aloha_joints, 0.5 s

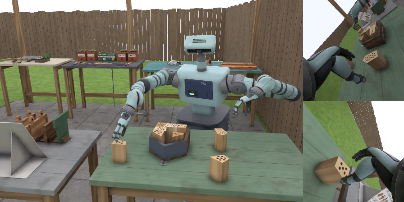R joints 98 30 -69 38 71 -62 39, 796 -162 951, 21 -26 -94, 97 20 16, 65, tips 13 0 105, 17 78 105, 4 78 105. L joints -13 81 45 132 118 -68 18, 401 320 1016, 21 -15 -97, -78 56 -26, 63, tips 12 -2 105, 18 -77 105, 3 -77 105. Torso joints 177. Base. Camera 1733 525 1491, -84 -46 -30, -47 88 -2
[-0.219, 1.414, 0.793, 2.308, 2.063, -1.195, 0.319, 0.78, 0.012, -0.002, 0.105, 0.018, -0.077, 0.105, 0.003, -0.077, 0.105, 1.715, 0.524, -1.208, 0.658, 1.248, -1.083, 0.678, 0.81, 0.013, 0.000, 0.105, 0.017, 0.078, 0.105, 0.004, 0.078, 0.105, 0.177, 0.000, 0.000, 0.000]

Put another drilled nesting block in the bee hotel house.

[-0.218, 1.414, 0.793, 2.307, 2.063, -1.194, 0.319, 0.78, 0.012, -0.002, 0.105, 0.018, -0.078, 0.105, 0.003, -0.077, 0.105, 1.690, 0.523, -1.215, 0.668, 1.222, -1.059, 0.693, 0.68, 0.013, 0.005, 0.105, 0.017, 0.073, 0.105, 0.004, 0.073, 0.105, 0.177, 0.000, 0.000, 0.000]
